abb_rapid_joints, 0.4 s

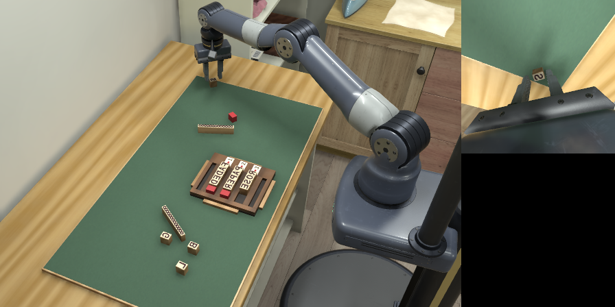R joints 27 76 20 0 84 -154, 665 -309 56, 0 -1 -100, 80 60 0, 35. Torso joints 528. Base. Camera 151 1019 1079, 23 -68 -70, -94 -33 1
MoveAbsJ [27.0,75.7,19.8,-0.2,84.2,-153.9], vmax, fine, tool0;
g_MoveTo 34.7;
Set_torso [528.3];
Set_base [0.0,0.0,0.0];

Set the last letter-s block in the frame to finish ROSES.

MoveAbsJ [26.8,76.4,21.2,-0.2,82.1,-154.2], vmax, fine, tool0;
Set_base [0.0,0.2,0.0];
